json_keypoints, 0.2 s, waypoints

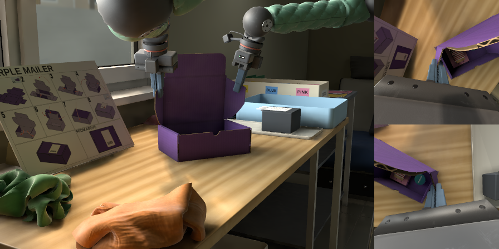R 648 179 183, 28 12 -95, 56 -82 6, 2. L 676 440 182, 25 -17 -95, -72 -69 -7, 2. Base. Camera -462 1002 338, 85 -49 -19, -50 -87 0
{"right": {"points": [614.7, 164.7, 297.4, 642.1, 187.8, 182.4, 654.4, 169.7, 183.8]}, "left": {"points": [645.8, 460.5, 296.4, 668.1, 432.1, 181.4, 684.0, 447.3, 182.9]}, "base": [0.0, 0.0, 0.000]}

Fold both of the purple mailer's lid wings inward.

{"right": {"points": [593.3, 187.2, 290.1, 634.6, 202.5, 178.0, 639.9, 183.2, 179.1]}, "left": {"points": [619.7, 444.3, 289.6, 657.5, 420.8, 177.7, 666.7, 438.5, 178.8]}}
